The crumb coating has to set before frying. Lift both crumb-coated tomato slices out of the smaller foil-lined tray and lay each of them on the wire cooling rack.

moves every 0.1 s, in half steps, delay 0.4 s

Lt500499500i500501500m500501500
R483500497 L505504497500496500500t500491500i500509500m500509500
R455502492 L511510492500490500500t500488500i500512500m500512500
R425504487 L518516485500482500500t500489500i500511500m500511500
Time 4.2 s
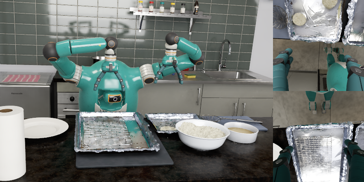C514 R469593644500600501599500515126t500425646i512574647m488574647e396548640 L549585669500600501401500484126t500575645i512426647m488426647e597555719

R404504485 L527524476500474500500t500492500i500511500m500511500
R392504483e398518535 L534530471500468500500t500493500i500511500m500511500e509520499
R390504482 L538532471500464500500t500494500i500511500m500511500
R391504484 L540532470500464500500t500494500i500504500m500504500
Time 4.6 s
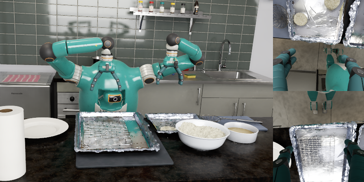C514 R463593643500600500599500515126t500425646i512574647m488574647e392549640 L551587668500600501402500479111t500565646i512436647m488436647e598556719

R391506484 L538532471499466498500t500494500i500504500m500504500
R390506482 L537532469499466498500t500493500i500504500m500504500
R391504481 L538532471500464500500t500499500
R391504481498500501500 L538532471500464500500t500489500i500512500m500512500
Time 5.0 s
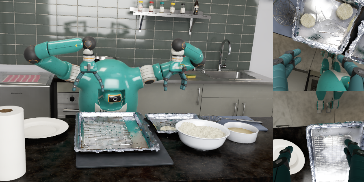C514 R439594639500600501599500516126t500425646i512574647m488574647e370553647 L559593662499600501410500456090t500556646i512449647m488449647e599560719

R391504481 L538534471500466500500t500498500i500501500m500501500
R392504483 L535536470499466498500t500496500i500503500m500503500
R395504483 L534538471499466498500t500502500i500496500m500496500
R412504486 L532540473500466500500
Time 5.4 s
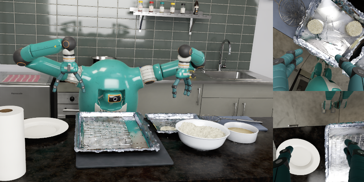C514 R415595636501600501599499516126t500425646i512574647m488574647e351560660 L567601655499600501425500434081t500551646i512453647m488453647e600562720

R434502490 L530544476500464500500
R463500492 L525546480500464500500t500501499
R486500498 L518548485499468498500
L513544491499474498500
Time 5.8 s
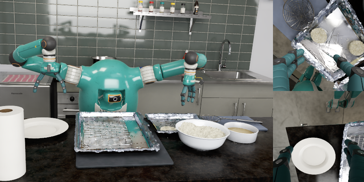C514 R392596632501600500599499515126t500425646i512574647m488574647e339564675 L575609649500600501445500416074t500547646i512455647m488455647e600563718

L505534497500482500500
L502522499500490500500
hold
hold
